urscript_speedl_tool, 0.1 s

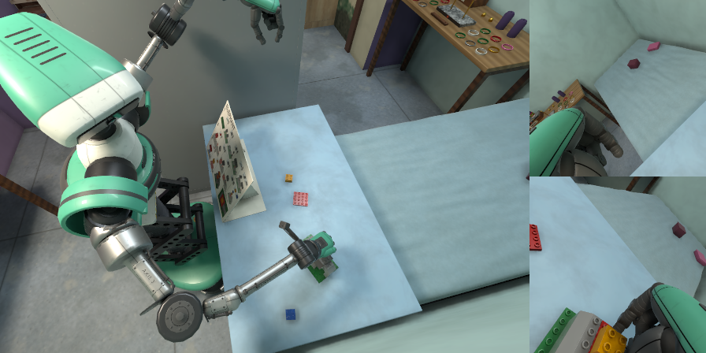R 161 887 252, 0 100 1, 82 -1 57, 15, tips 15 25 124, 15 65 125, 6 45 63, -10 43 56, -22 41 51. L 5 395 717, 11 99 2, -99 11 -4, 14, tips 15 -27 124, 15 -67 125, 7 -43 74, -10 -40 66, -21 -39 60. Base. Camera 1697, -2 85 53, 100 3 0

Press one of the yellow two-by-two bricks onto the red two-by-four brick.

speedl(in_tool([0.001, 0.001, 0.008, 0.00, 0.00, 0.00]), a=5) # right
rq_move(254) # right
set_thumb([0.000, 0.000, 0.000]) # right
set_index([0.000, 0.000, 0.000]) # right
set_middle([0.000, 0.000, 0.000]) # right
set_ring([0.000, 0.000, 0.000]) # right
set_little([0.000, 0.000, 0.000]) # right
speedl(in_tool([0.000, 0.000, 0.000, 0.00, 0.00, 0.00]), a=5) # left
rq_move(219) # left
set_thumb([0.000, 0.000, 0.000]) # left
set_index([0.000, 0.000, 0.000]) # left
set_middle([0.000, 0.000, 0.000]) # left
set_ring([0.000, 0.000, 0.000]) # left
set_little([0.000, 0.000, 0.000]) # left
set_base([0.000, 0.000, 0.00])
